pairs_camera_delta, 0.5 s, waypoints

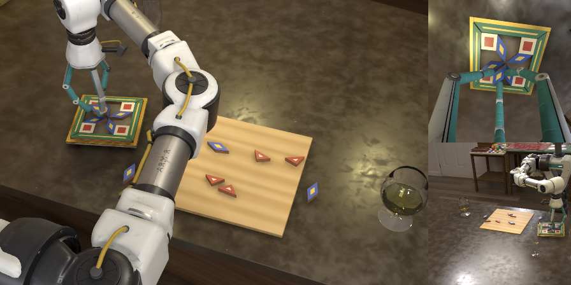R -282 -84 1411, 0 69 72, -47 64 -61, 23, tips 0 -19 200, 16 9 200, -15 8 200. Base. Camera 1820, 0 -70 -72

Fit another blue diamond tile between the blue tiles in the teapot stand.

position x=+0 y=+4 z=+4 rotation rx=+0.0 ry=-1.9 rz=-1.8 grip=-15 thumb thumb_x=+0 thumb_y=+4 thumb_z=+0 index index_x=-3 index_y=-4 index_z=-1 middle middle_x=+3 middle_y=-3 middle_z=-1 | base forward=+0 left=+0 turn_left=+0.0
